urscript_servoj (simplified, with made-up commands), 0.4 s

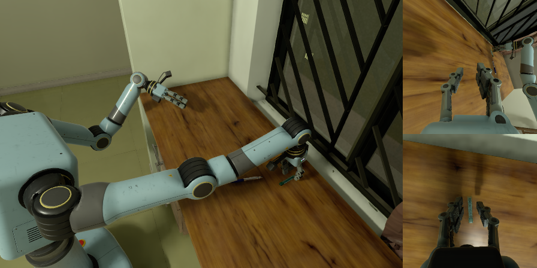R joints 96 21 28 6 -95 -9, 756 -484 29, 24 -4 -97, -18 -98 0, 30. L joints 58 0 91 -125 86 12, 694 48 82, 43 -83 -36, -42 -54 73, 30. Torso joints 153. Camera 109 -725 741, 50 57 -65, 74 -67 -1
right: servoj([1.6792, 0.3744, 0.4835, 0.1057, -1.6552, -0.1633])
right: rq_move(181)
left: servoj([1.0180, -0.0083, 1.5878, -2.1731, 1.5090, 0.2046])
left: rq_move(182)
set_torso([0.153])

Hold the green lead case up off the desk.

right: servoj([1.6769, 0.3738, 0.4692, 0.1061, -1.6393, -0.1642])
right: rq_move(208)
